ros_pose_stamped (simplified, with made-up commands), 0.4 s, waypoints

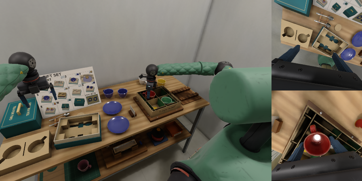R 721 -206 95, 0 0 -100, 67 -75 0, 83. L 736 474 295, 0 0 -100, 0 -100 0, 110. Base. Camera 46 355 755, 68 -43 -59, -52 -85 2
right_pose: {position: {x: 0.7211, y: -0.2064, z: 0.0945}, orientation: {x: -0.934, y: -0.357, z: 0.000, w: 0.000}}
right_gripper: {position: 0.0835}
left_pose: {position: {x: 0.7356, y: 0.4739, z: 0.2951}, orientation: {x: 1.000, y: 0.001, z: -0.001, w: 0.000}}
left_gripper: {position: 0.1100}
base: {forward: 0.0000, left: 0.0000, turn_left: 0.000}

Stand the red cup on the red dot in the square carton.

right_pose: {position: {x: 0.7210, y: -0.2067, z: 0.0662}, orientation: {x: -0.934, y: -0.357, z: 0.000, w: 0.000}}
right_gripper: {position: 0.0736}
left_pose: {position: {x: 0.7354, y: 0.4741, z: 0.2951}, orientation: {x: 1.000, y: 0.001, z: 0.000, w: 0.000}}
